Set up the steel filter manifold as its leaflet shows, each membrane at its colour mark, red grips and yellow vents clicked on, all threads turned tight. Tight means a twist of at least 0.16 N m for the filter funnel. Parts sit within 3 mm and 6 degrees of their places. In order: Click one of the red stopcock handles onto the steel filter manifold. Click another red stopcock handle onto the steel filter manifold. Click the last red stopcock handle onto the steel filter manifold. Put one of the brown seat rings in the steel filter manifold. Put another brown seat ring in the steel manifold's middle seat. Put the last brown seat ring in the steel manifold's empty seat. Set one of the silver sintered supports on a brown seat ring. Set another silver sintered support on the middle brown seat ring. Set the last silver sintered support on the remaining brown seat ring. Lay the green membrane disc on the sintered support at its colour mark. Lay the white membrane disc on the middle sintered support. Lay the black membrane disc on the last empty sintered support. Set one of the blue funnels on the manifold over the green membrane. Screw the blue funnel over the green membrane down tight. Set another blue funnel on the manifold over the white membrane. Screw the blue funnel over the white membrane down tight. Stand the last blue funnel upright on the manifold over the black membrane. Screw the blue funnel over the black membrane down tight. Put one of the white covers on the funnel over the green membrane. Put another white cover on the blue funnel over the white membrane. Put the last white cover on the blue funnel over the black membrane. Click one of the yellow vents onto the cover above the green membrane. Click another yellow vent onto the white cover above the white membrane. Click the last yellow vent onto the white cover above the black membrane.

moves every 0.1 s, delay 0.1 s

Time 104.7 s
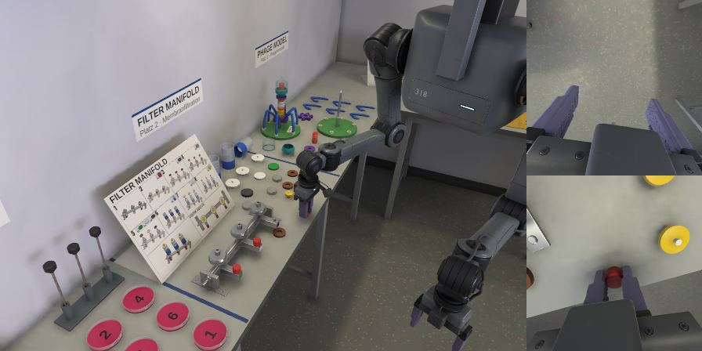C534 R537722524500600500557500582023e614663572 L604711394500600500434500575094e668666458

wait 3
R500496501
R498489500
R491480494500499500500
R482472487500497500500
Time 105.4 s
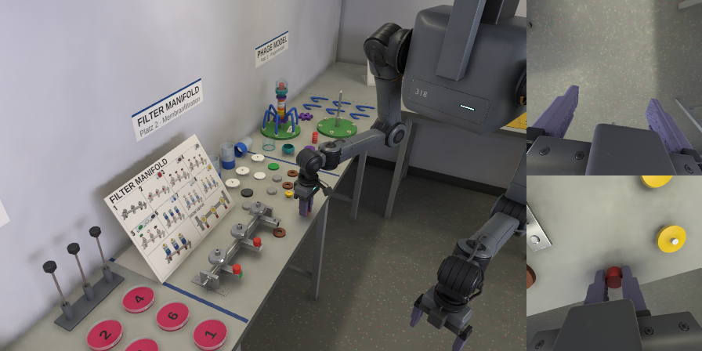C534 R537719524500600500557500582022e613663572 L604711395500600500434500575094e668666458

R473473480500496500500
R467478476500495500500
R464483474500494500500
R463487474500494500500
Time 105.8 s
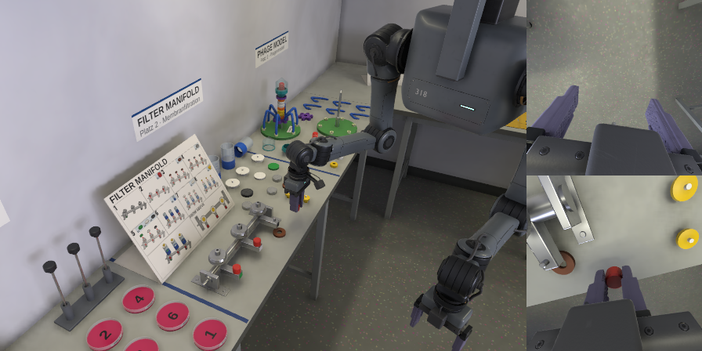C534 R526708516500600500552500585022e601666564 L604711395500600500434500575094e668666458

R467491477500495500500
R474495481499496500500
R483498487
R490499492500499500500
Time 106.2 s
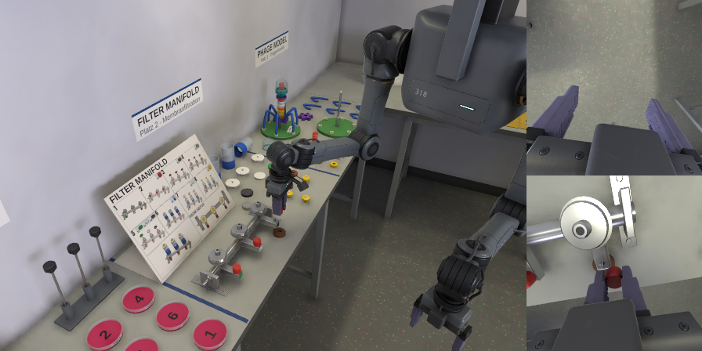C534 R513704506500600500546499589022e586666554 L604711394500600500434500575094e668666458

R495499497
hold
hold
hold
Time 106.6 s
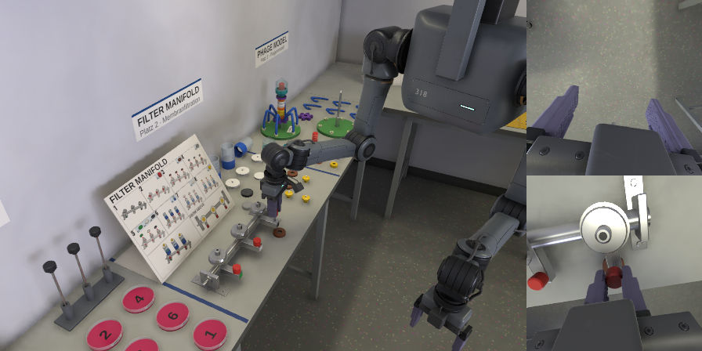C534 R509704503500600500545500589022e583666552 L604711394500600500434500575094e668666458

R500504500
R501508500
R501511500
R501511500
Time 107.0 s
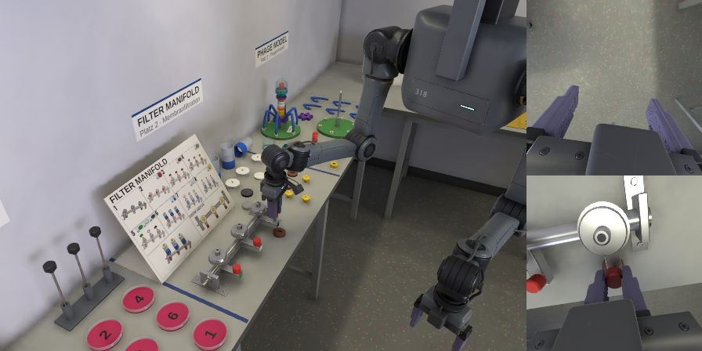C534 R509706503500600500545500589022e584666552 L604711394500600500434500575094e668666458

R500508500
R500504500
R500502500
hold
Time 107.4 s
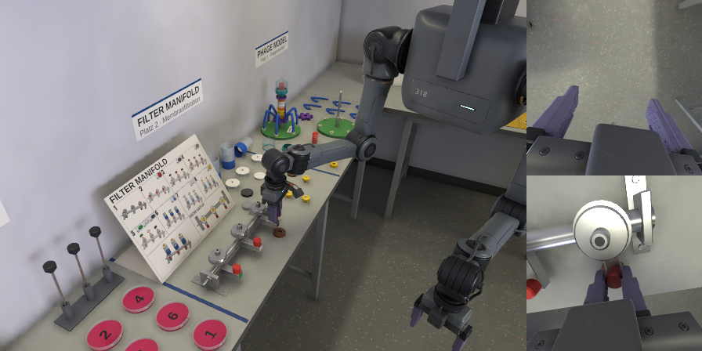C534 R509709503500600500545500589022e584666552 L604711394500600500434500575094e668666458

hold
R500506500
R500512500
R500513500
R501515500
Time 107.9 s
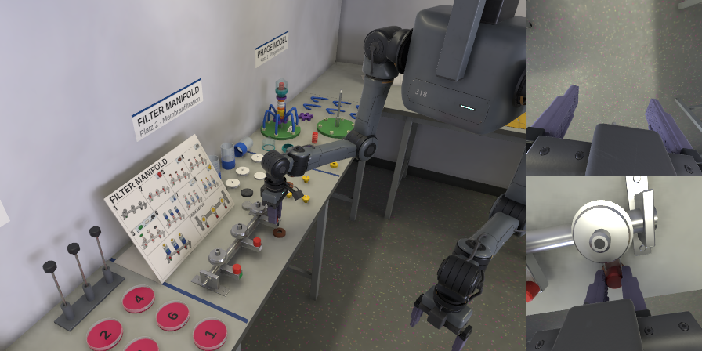C534 R509711503500600500545500589022e584666552 L604711395500600500434500575094e668666458

R501517500
R501517500
hold
R501513500500500500500
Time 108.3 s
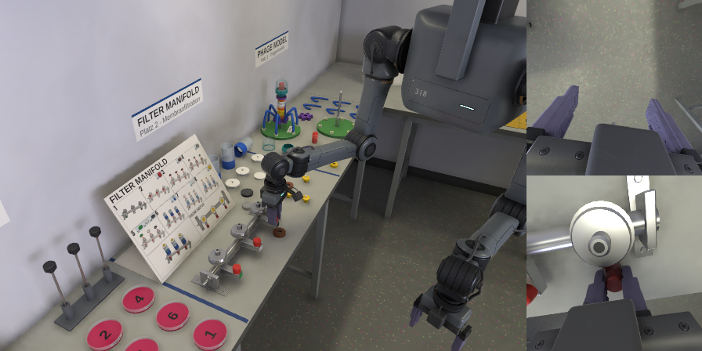C534 R509712503500600500545500589023e584666552 L604711395500600500434500575094e668666458

hold
hold
R501509500
R501504500
R501501500
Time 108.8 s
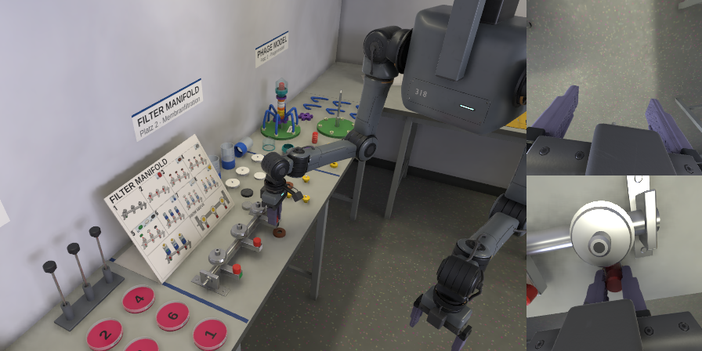C534 R509712503500600500545500589022e584666553 L604711395500600500434500575094e668666458

R501498500
R501497500
hold
hold
R501498500
R501500500500500500512
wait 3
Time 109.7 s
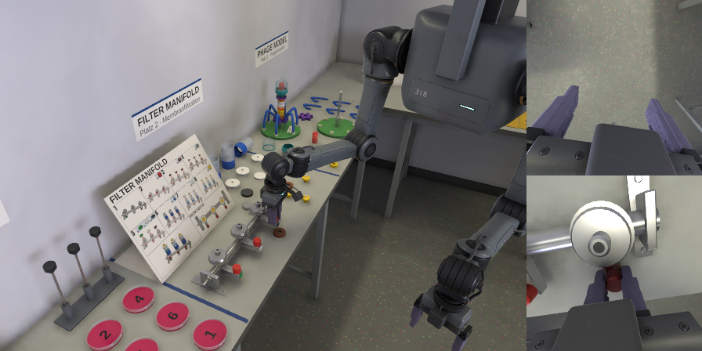C534 R509712503500600500545500589022e585666553 L604711394500600500434500575094e668666458

hold
hold
R500499500
R500495500
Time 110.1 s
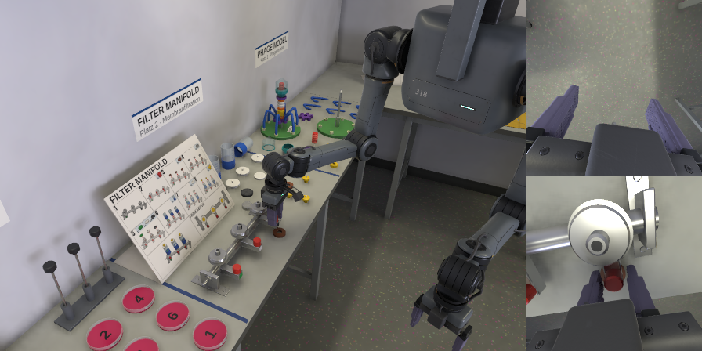C534 R509712503500600500545500589034e585666553 L604711395500600500434500575094e668666458

R500489500500500500522
R500476502501501501500
R501464508502502502500
R504464523503502503500e503501512
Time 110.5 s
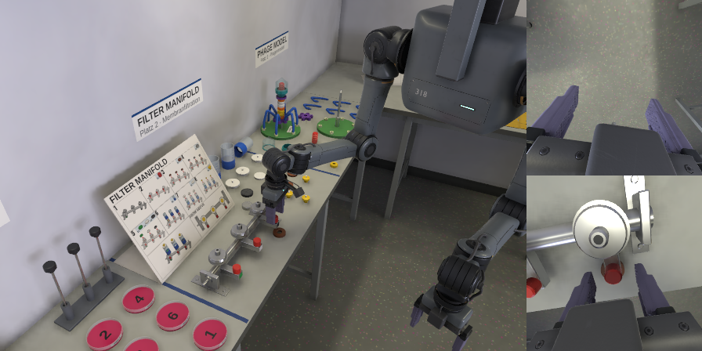C534 R510706503499600500545500589056e584666553 L604711394500600500434500575094e668666458

R508471537504503503500
R511483547504505504500
R511494551505505505500
R512501553505505505500
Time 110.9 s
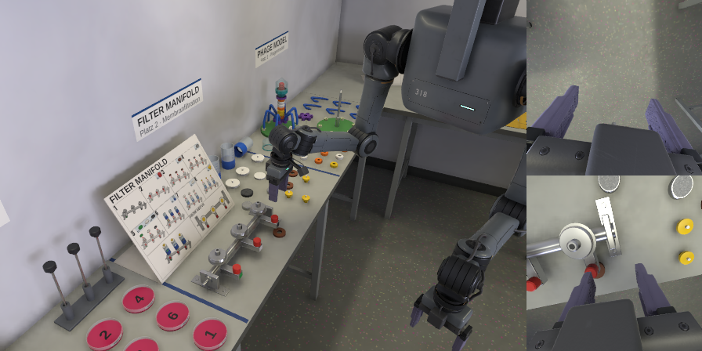C534 R512693518494600505550498587056e588666562 L604711394500600500434500575094e668666458

R512505553505505506500
R511508552505505507500
R511510552505505507500
R510512552505505506500
